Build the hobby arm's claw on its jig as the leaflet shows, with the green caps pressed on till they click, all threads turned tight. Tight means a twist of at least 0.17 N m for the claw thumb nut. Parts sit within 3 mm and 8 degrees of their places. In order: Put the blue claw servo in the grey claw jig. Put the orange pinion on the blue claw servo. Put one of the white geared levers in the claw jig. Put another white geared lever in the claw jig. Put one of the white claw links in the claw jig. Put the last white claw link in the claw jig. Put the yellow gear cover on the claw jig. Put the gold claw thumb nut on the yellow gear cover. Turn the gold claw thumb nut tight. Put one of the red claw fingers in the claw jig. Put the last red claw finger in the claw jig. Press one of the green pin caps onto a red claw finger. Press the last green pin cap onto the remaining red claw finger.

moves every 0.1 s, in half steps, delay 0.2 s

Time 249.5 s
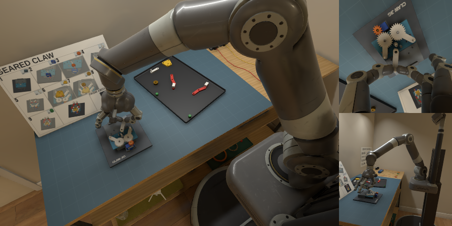C553 R445653352490600500401490505005t500484659i530595676m500512660r470595676e534538322

R500506500499500489500
R500508500
R502510501
R502510501
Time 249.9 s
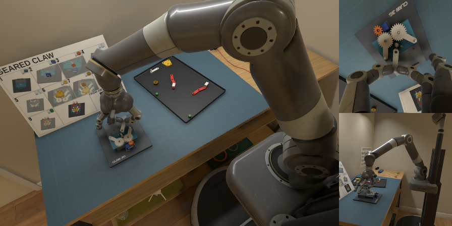C553 R445654352496600500400496505005t500484659i530595676m500512660r470595676e531540322

R500510500
R500508500
R500508500
R500510500
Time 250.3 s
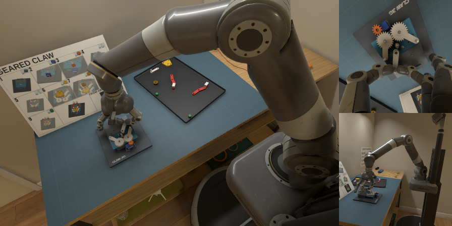C553 R445656352496600500400496506005t500484659i530595676m500512660r470595676e530540323

R500508500
hold
hold
R500502500t500504497m500493496
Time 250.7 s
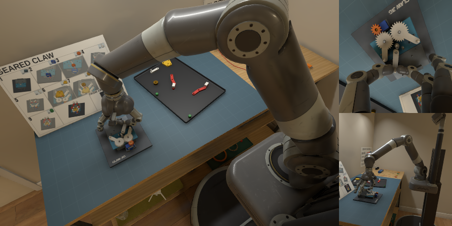C553 R445657352496600500400496506005t500484658i530595676m500513660r470595676e529541323

R500500500t500501500m500499500
Rt500499500m500501500
Rt500497500m500503500
Rt500496500m500504500
R502498501t500497500i500511494r500511494
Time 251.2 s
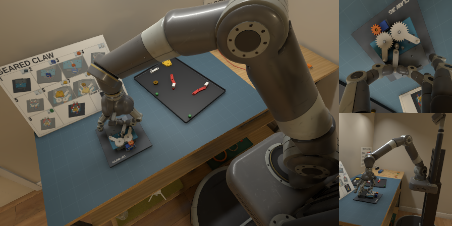C553 R445657352496600500400496506006t500484658i530595676m500513661r470595676e529541323

Rt500499500i500519489r500519490
Ri500520488r500523486
Ri500518488r500516489
Ri500513491
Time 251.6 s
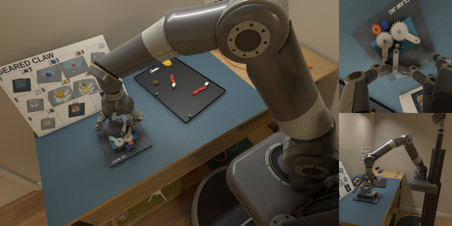C553 R445657352496600500400496505012t500481658i530607669m500516661r470609669e530541323

Ri500509493r500505496
Rr500505496
R500498500r500505496
R500490500r500505496
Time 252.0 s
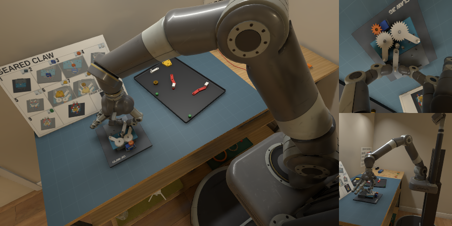C553 R445657352496600500400496506012t500481658i530623658m500516661r470618663e530541323

R500478500t500498499m500503499r500504496
R500456500
R503438500r500504497
R513442506503500508500t500499500m500501500r500503497
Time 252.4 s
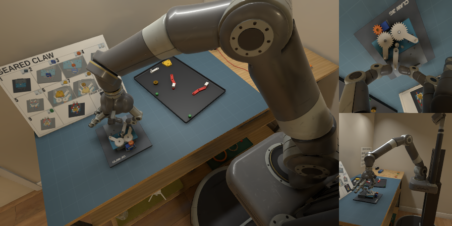C553 R445654352496600500400496505014t500480658i530624658m500517660r470621660e530540323

R525458514508498518500r500504496
R548478527514498527500r500502498
R563494540517496536500r500501499
R571500555523496538500
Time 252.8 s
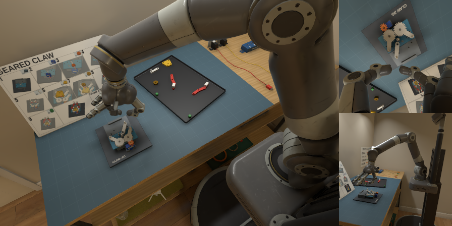C553 R449643355486599504401486504017t500479658i530624657m500519660r470624657e540534320

R571500568530496536500
R566502580531496529500
R559502595527496518500
R546502610523496504500
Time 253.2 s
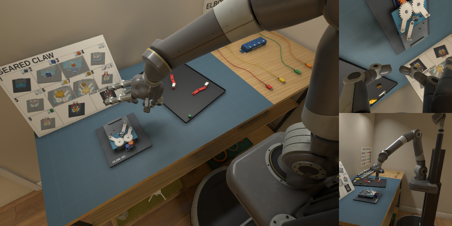C553 R463642369459589521409459495017t500479658i530624657m500519660r470625657e561524316

R532502619518498494500
R517500628509498487500
R504498640500496479500
R495500632491494477500
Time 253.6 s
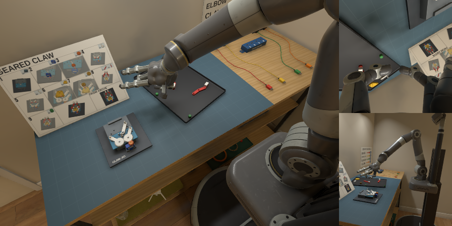C553 R472643394457584533410459487017t500479658i530624657m500519660r470625657e564524320

R487502607486496480500
R484500589483496483500e449550572
R484500584483496483500
R483508575483496486500
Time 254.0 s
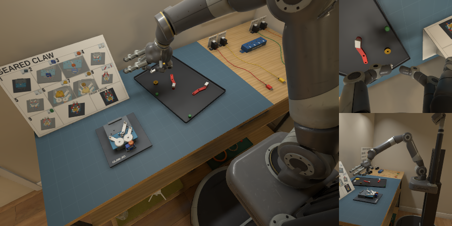C553 R471643420470592524405473485017t500479658i530624657m500519660r470625657e554532338

R486516562483498489500
R484518552485498490500
R486520551485498490500
R487524549484498491500
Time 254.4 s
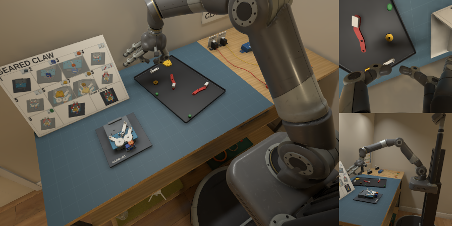C553 R468645436481598511403482486017t500479658i530624657m500519660r470625657e543547354

R487540539487498494500
R491554526491498495500
R497542513
R499522504
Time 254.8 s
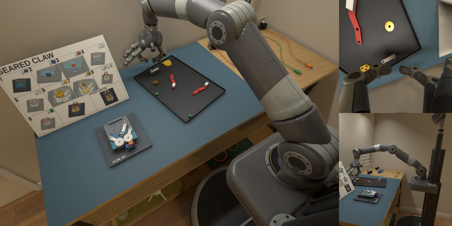C553 R465653445487599499402487485017t500479658i530624657m500519660r470625657e535566368

R500506500500500500500
hold
hold
hold
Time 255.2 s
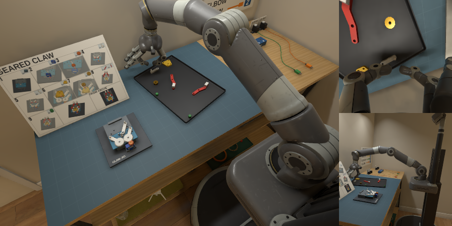C553 R465657446488599498402488485017t500479658i530624657m500519660r470625657e533572371

hold
hold
hold
R500506500
R500516500
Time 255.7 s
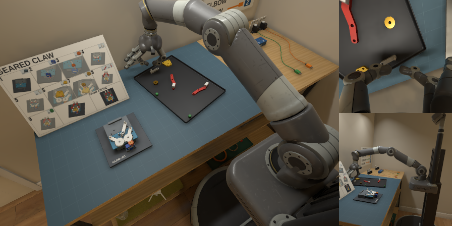C553 R465657446488599498402488485017t500479658i530624657m500519660r470625657e533572371

R498530499
R500536497
R501532498
R500520500
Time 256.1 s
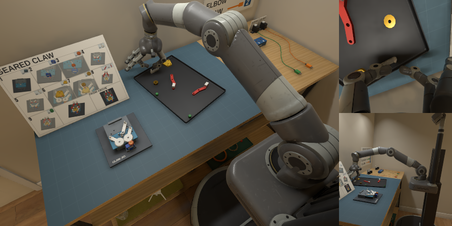C553 R464662446488599498402488485017t500479658i530624657m500519660r470625657e533573371

R503508497
R506504492
R512504486t500499501
R516502482
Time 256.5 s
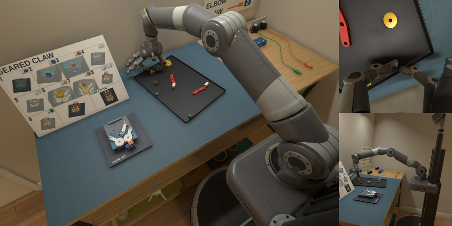C553 R465666445488599498402488485016t500480657i530624657m500519660r470625657e533574372

R517502480t500498502
R517502480
R515502486t500497502
R511502491
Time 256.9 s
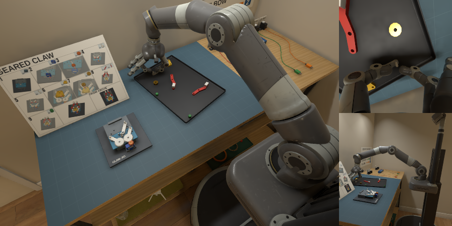C553 R468666442488599498402488485016t500480657i530624657m500519660r470625657e535568369

R504498495t500497502
R501490498
R500478500500504500500
R500466500500510500500t500499500
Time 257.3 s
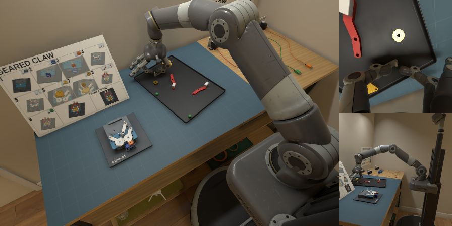C553 R470665440488599498402488485017t500478658i530624657m500519660r470625657e536565368

R500472497498524499500t500501499
R500484497497540497500
R498492496498556496500
R500496494498566496500
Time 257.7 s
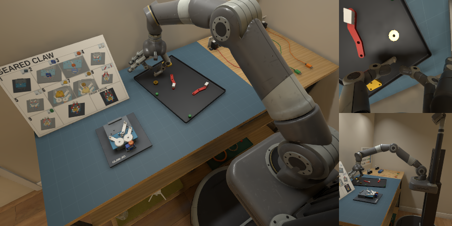C553 R470660439489599499401489499018t500477658i530624657m500519660r470625657e537563366

R501500493498570496500
R500502494498570496500
R500500494501564496500
R500500494501554498500
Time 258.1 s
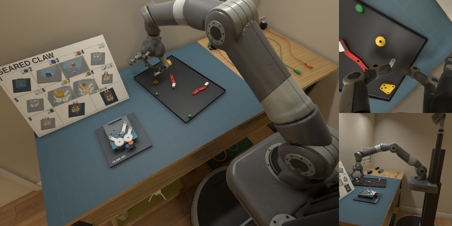C553 R470659438492600503413492549018t500478658i530624657m500519660r470625657e533561362

R500500497501538498500
R500500500501522498500
R500500500
hold
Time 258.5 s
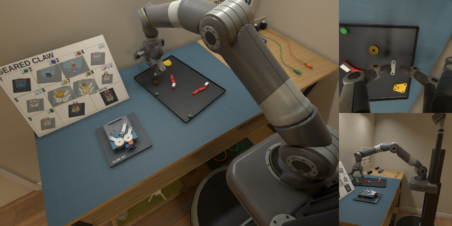C553 R470659438495600506436493577018t500478658i530624657m500519660r470625657e529561358

hold
hold
hold
hold
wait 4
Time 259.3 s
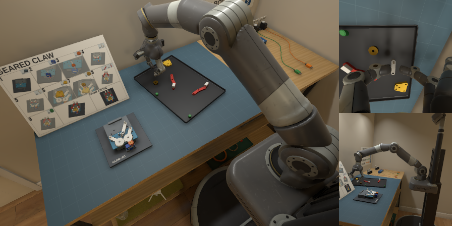C553 R470659438496600506437493578018t500478658i530624657m500519660r470625657e529561357

hold
R501506498
R501514498499502502500
R501526498
R504534498t500504500m500496500
R501530498t500505500m500495500
R500518500
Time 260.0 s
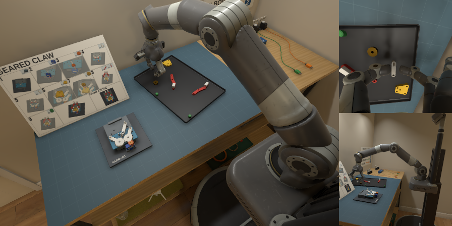C553 R470662437495600505438493578018t500478658i530624657m500519660r470625657e528562358

Rt500504500m500495500
Rt500504500m500495500
Rm500495500
Rt500499500m500499500
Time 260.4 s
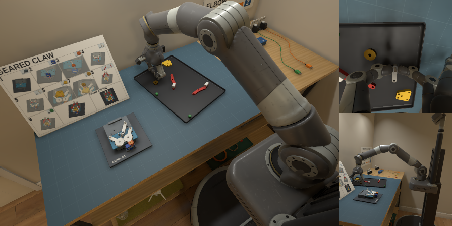C553 R470667437495600505438493578008t500483658i530624657m500514660r470625657e528563359

R500502500t500502498i500498501m500496497r500498502
Rt500504496i500494505m500492494r500493506
Rt500503498i500493506m500495497
Rt500504498i500492506m500493497r500492506
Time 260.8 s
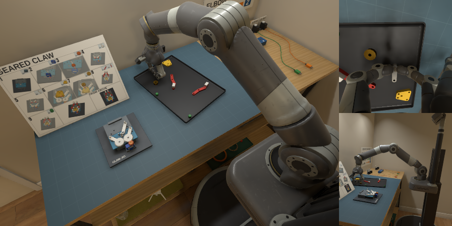C553 R470667437495600505438493578006t500483658i530623658m500512660r470624657e528563359

Rt500505498i500492506m500492497r500492506
Ri500492506m500492496r500492506
Rt500506497i500492505m500491495r500492505
Ri500492505m500490495r500492505
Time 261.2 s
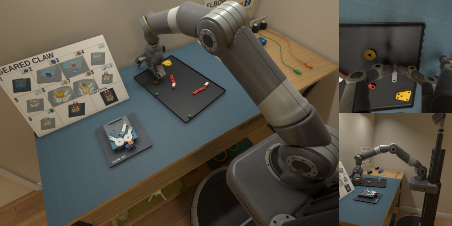C553 R470667437495600505438493578005t500483658i530614666m500512660r470614665e528563359

R501500498t500507496i500493504m500489494r500492505
R501490498i500492504m500488494r500492505
R500476500t500508496i500492504r500492505
R497450495503502503500i500492504r500494503
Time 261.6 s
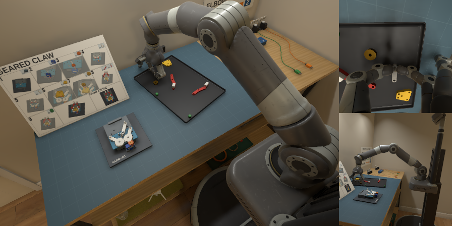C553 R470667437495600505438493578005t500483658i530605671m500512660r470605671e528563359

R495430485509504508500
R489426464515510516500e519426429
R483432449520518523500i500498501m500488493r500497501e527414407
R476436432521522531500e545412401
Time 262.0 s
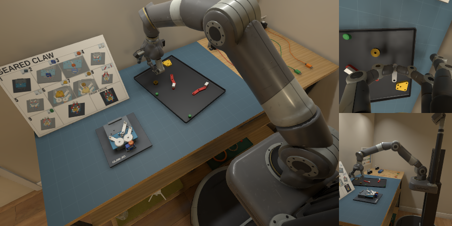C553 R469655435490599510441486579005t500484658i530597675m500512661r470598675e531556354

R472440416520526538500e560416402
R467448403516528543500e564428407
R459468394506528542500
R457490390494530537500
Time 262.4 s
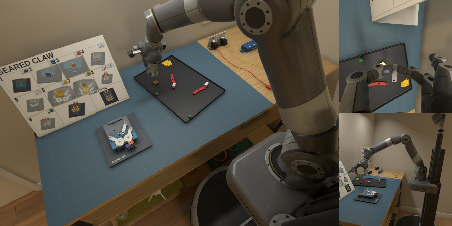C553 R463641419469591529463461584005t500484658i530596676m500512660r470595676e540537333

R456500391484528531500
R454500390476526525500
R455498393472526518500
R453498394470526511500
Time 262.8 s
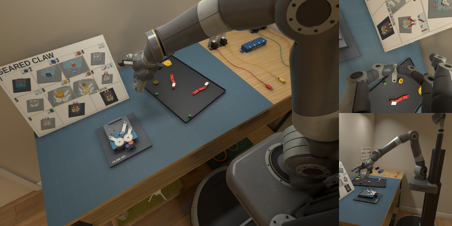C553 R453638394453582533495460592005t500484658i530596676m500512660r470595676e549529318

R455500401469526500500
R460500411469526490500
R459500415470524480500e455520475
R459500418471524470500e444528492
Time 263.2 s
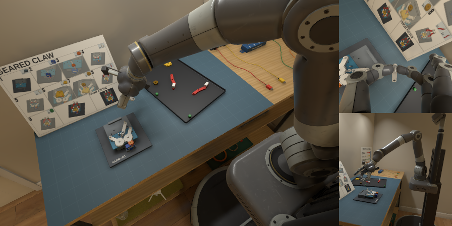C553 R444638371455586523516483597005t500484658i530596676m500512660r470595676e547528309

R460506424474526462500e427542496
R462524428481526458500e407562492
R465542436485524456500e399576501
R475556458490516465500e418570509
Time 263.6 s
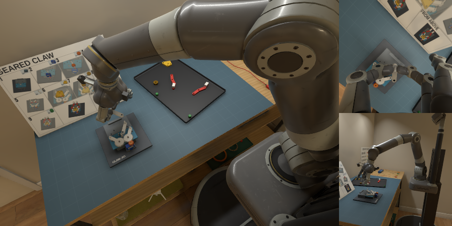C553 R435639352480597511534496594005t500484658i530596676m500512660r470595676e535534305

R489560482496508480500
R498544493497502492500
R501522498
R502508501
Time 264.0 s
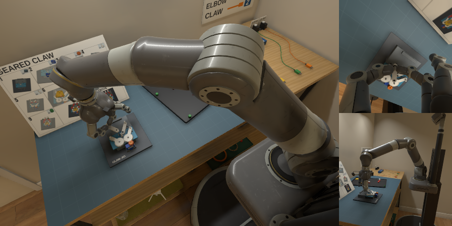C553 R432651344502600507543493590005t500484658i530596676m500512660r470595676e518549305

hold
hold
hold
hold
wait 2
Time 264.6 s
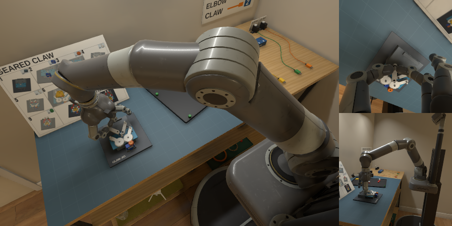C553 R432652344503600506542493590005t500484658i530596676m500512660r470595676e516550305

R499502502499500502500
R500504503496500505500
R500508503495502506500
R500508503
R500510500
R501510498
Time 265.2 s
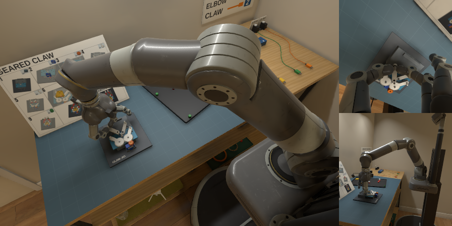C553 R432653344500600504543496590005t500484658i530596676m500512660r470595676e517549306

R500508500
R500510500
R500510500
R502508501
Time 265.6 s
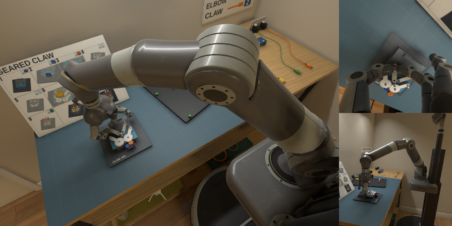C553 R431656344500600504543497590005t500484658i530596676m500512660r470595676e516550307

R502506501
hold
hold
R500500500t500505497i500499500m500490494
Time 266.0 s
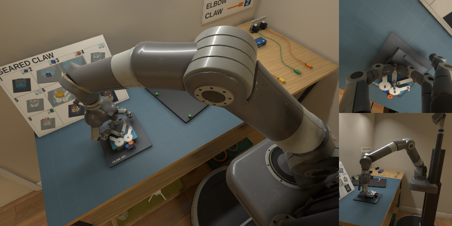C553 R431658344500600504543497590005t500484658i530596676m500512660r470595676e516550307

R500498500t500502499m500497498
Rt500499500i500501500m500501500
Rt500498500i500501500m500502500
Rt500496500m500504500
Rt500497500i500508496m500504500r500508496
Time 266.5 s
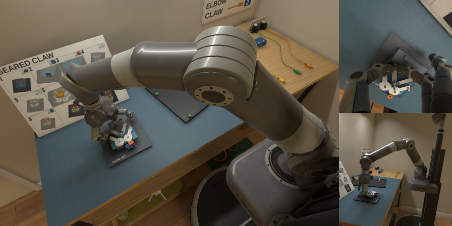C553 R431657344500600504543497590005t500483658i530595676m500512660r470595676e516550307

Rt500499500i500517491r500518490
R500494500i500522486r500520488
R500486500i500519487r500519488
R503468503500500503500t500493500m500508500r500513490
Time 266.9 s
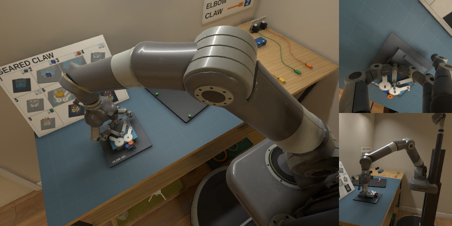C553 R431657344500600504543497590012t500481658i530603673m500516660r470602673e516550307

R506444508502500510500t500485500i500508494m500516500r500509493
R515438526506500521500t500483501m500517500
R529450549510502535500i500502498r500503497e579434494
R538470567512504542500i500503498
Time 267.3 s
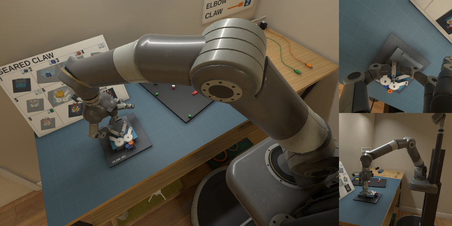C553 R432650345496600504543498590023t500476658i530622659m500523660r470621660e520546306

R543486579516506543500i500503497
R545498586517506541500t500499500i500502498
R548502591518508534500t500500499
R550502598519508527500
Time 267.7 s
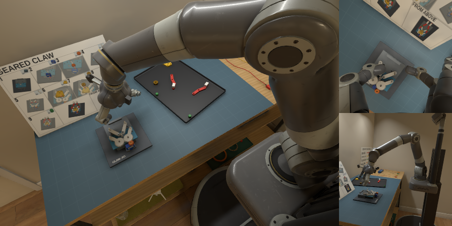C553 R438642359468594514545502589047t500464659i530623658m500534661r470624657e538533307

R549502603517508517500
R551502609510510506500
R550502611508512499500
R550502611507510495500
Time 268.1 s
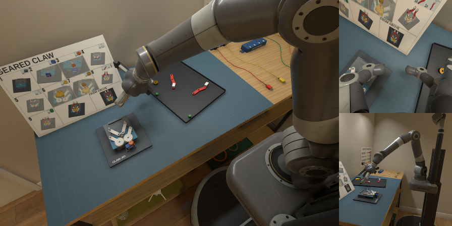C553 R449643381451583528550501587047t500464658i530624657m500534661r470624657e548528315

R551498609507510495500
R553500611507512495500
R550500611507510495500
R550500611507510495500
